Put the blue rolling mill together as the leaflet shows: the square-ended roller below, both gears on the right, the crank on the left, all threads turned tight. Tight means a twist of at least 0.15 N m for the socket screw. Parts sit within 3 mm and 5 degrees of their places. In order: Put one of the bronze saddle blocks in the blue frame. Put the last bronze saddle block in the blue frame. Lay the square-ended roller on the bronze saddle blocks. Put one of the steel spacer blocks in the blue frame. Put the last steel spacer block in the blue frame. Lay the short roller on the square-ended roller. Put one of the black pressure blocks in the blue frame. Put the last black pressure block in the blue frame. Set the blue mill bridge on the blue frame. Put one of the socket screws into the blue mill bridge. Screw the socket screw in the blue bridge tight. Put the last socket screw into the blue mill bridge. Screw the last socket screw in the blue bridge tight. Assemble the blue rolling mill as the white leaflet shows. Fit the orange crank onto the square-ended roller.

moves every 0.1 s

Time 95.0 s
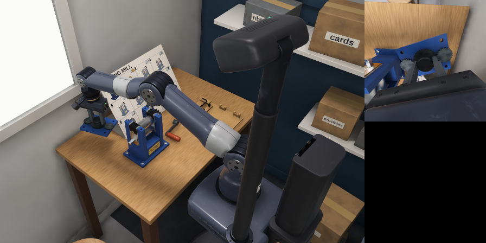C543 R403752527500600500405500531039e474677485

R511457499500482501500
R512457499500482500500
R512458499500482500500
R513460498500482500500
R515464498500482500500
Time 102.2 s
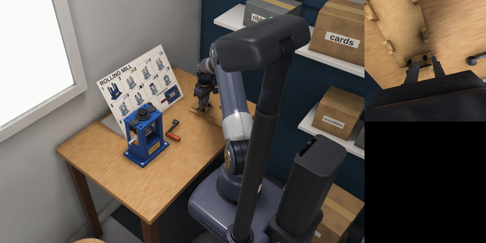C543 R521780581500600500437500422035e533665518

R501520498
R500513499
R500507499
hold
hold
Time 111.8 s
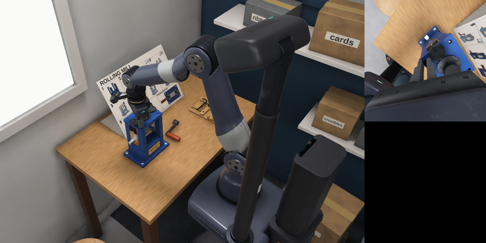C543 R452738504500600500466500594011e511633465

R501500502501556501500
R501500501501552500500
R501500501500532500500
hold
hold
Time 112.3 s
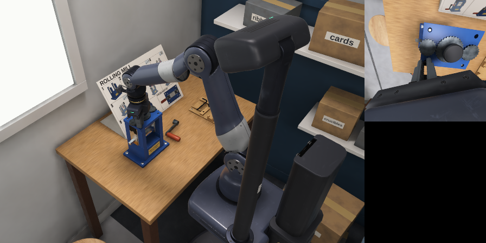C543 R452738504500600500525500597011e511633465

hold
R501500501501500500510
R501500501501500500507
R501500500500500500500
hold
R501498500500496500500
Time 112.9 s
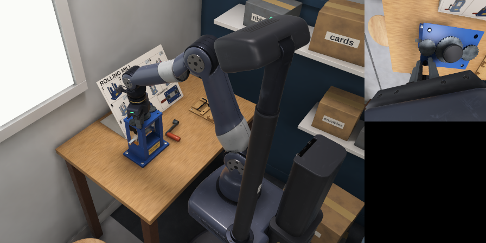C543 R452738504500600500525500597018e511633465

R502498500500488500500
R502498499500475500500
R501499499500460500500
R501499500500451500500
R501499500499448500500
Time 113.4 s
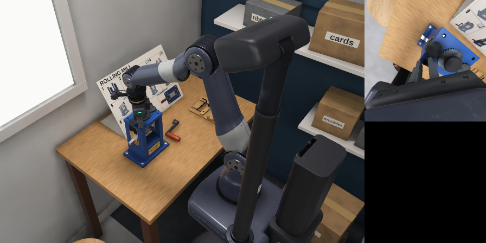C543 R453737504500600501470499595018e512632465

R501499500499447500500
R501500500500447500500
R501500500500448500500
R501499500500447500500
R501499500500447500500
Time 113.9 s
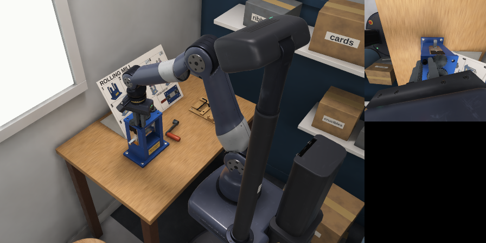C543 R453737504500600501404500526018e512632465

R501500500500448500500
R501500500500448500500
R501499500500448499500
R501499500500448499500
R501500500499447500500
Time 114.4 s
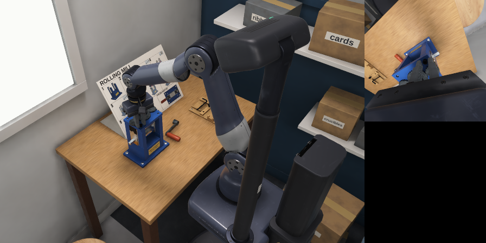C543 R453737504500600501425501434018e512632465

R501500500499447500500
R501499500500448500500
R501499500500448500500
R501499500500448500500
R501500500500448500500
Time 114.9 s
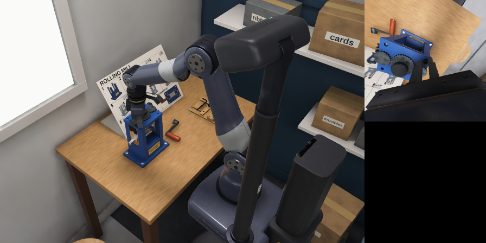C543 R453737504500600500514500401018e512632465

R501500500500447500500
R501500500500448500500
R501499500500448500500
R501499500500448500500
R501499500500447500500
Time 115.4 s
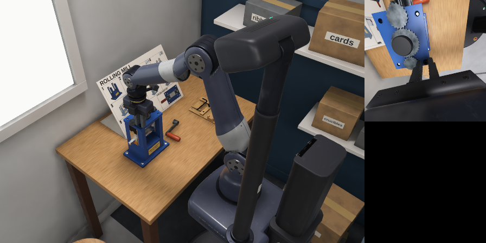C543 R453737504500600500590500457018e512632465

R501500500500447500500
R501500500500448500500
R501500500500456500500
R501500500500468500500
R501500500500482500500
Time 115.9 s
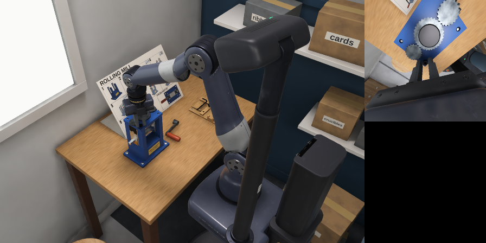C543 R453737504500600500592500540018e512632465

R501500500500493500500
hold
hold
R501499500500500500482
hold
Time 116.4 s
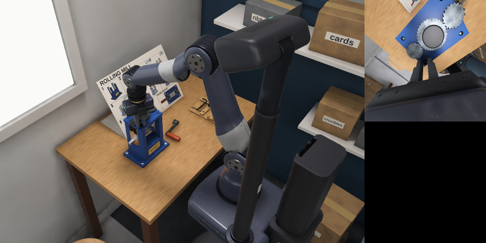C543 R453737504500600500589500546012e512632465

hold
R501500500
R501500500500513500500
R501500500500535500500
R501500500500550500500
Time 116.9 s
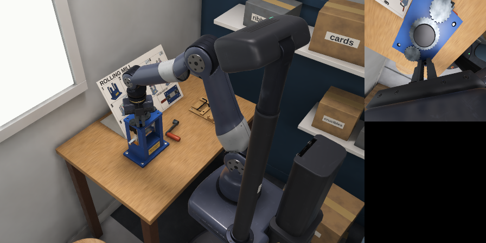C543 R453737504500600500599500513011e512632465

R501500500500554500500
R500500500500555500500
R500500500501555500500
R500500500501556500500
R500499500501556501500
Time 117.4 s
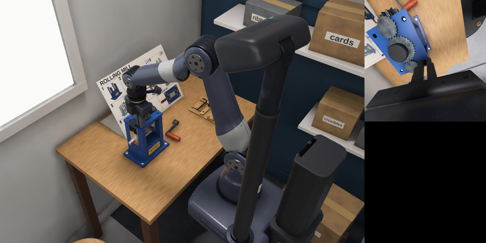C543 R453737504501600500561500421011e512632465

R500499500500556501500
R499499500500555501500
R499499500501555501500
R499499501501555501500
R499499501500555501500
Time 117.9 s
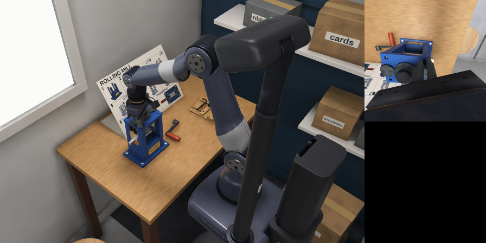C543 R453738504501600500462500407011e512632465

R499499501500555501500
R499499501501556501500
R499499501501556501500
R500499502501555501500
R500499502501555500500
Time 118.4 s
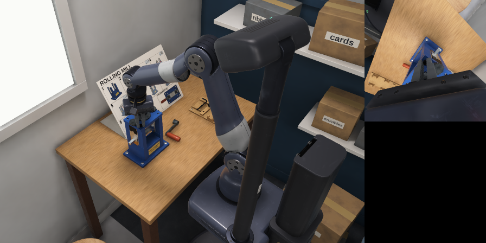C543 R453738503500600500401500487011e512632465

R500499502501556500500
R500499502501555501500
R500499502501555501500
R501499502501555500500
R501499502501555500500
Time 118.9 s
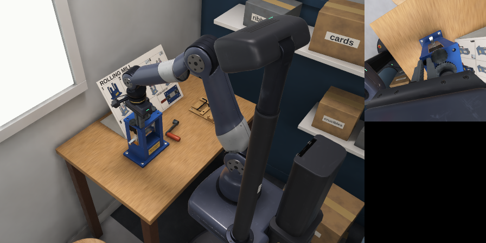C543 R453738504500600500438500579011e511633465

R501499501501556500500
R501499501501556500500
R501499501501555500500
R501499501501542500500
R502499501501521500500
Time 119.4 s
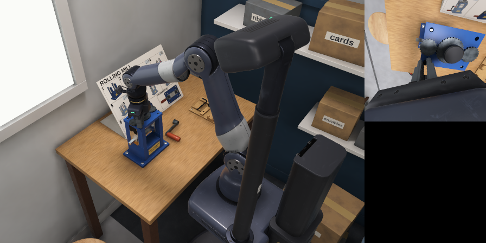C543 R453738504500600500524500597011e512633465

hold
hold
R501499500500500500510
R501499500500500500508
hold
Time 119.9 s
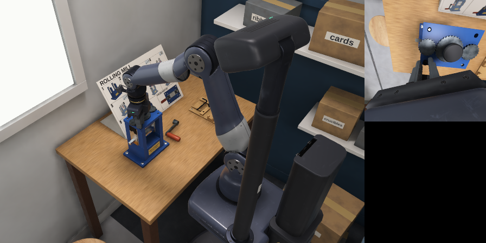C543 R453738504500600500526500597019e512632465

R501499500
R501499500500498500500
R501499500500491500500
R501498500500482500500
R501498500500468500500
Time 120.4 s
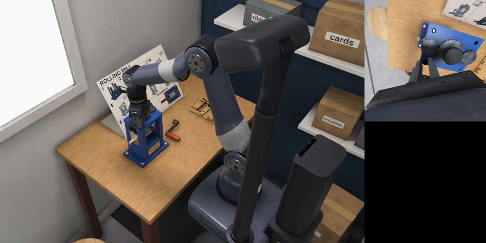C543 R453737504500600500506500600019e512632465

R501499500500455500500
R501500500500449500500
R501500500500447500500
R501500500500448500500
R501499500500448500500
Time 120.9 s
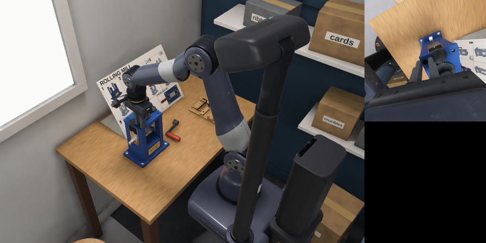C543 R453737504500600501421500562019e512632465

R501499500500448500500
R501499500500448500500
R501500500499448500500
R501500500499447499500
R501499500500448500500
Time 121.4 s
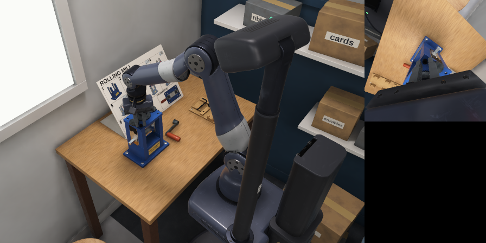C543 R453737504500600500405500468019e512632465

R501499500500447500500
R501499500500448500500
R501500500500448500500
R501500500500448500500
R501499500500448500500
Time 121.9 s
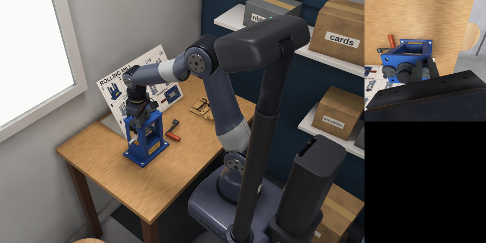C543 R453737504500600501475500403019e512632465

R501499500500448500500
R501500500500448500500
R501500500500447500500
R501499500500448499500
R501499500500448499500
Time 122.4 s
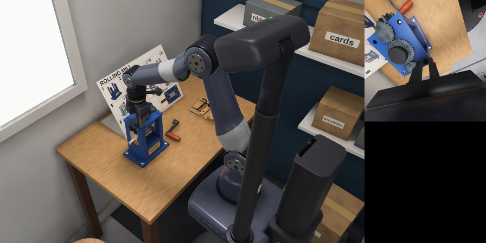C543 R453737504500600501567500426019e512632465

R501500499500448500500
R501500500500447500500
R501499500500447500500
R501499500499448500500
R501499500499451500500
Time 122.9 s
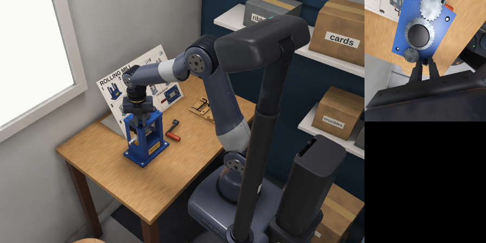C543 R453737504500600500599500515019e512632465

R501501500500462500500
R501502500500475500500
R501501500500488500500
hold
hold
R501499500500500500481
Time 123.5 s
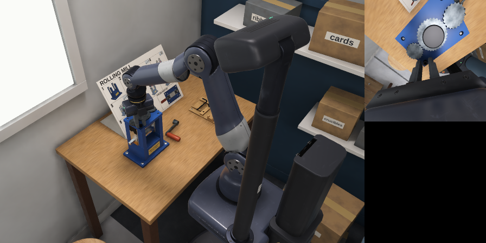C543 R453738504500600500589500546019e511633465

hold
hold
R501500500
R501500500500504500500
R501500500500523500500
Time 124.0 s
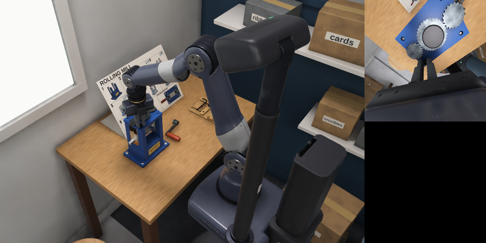C543 R453738504500600500590500544011e511633465

R501500500500544501500
R501500500501553501500
R501500500501555500500
R500500500500556500500
R500500500500556500500
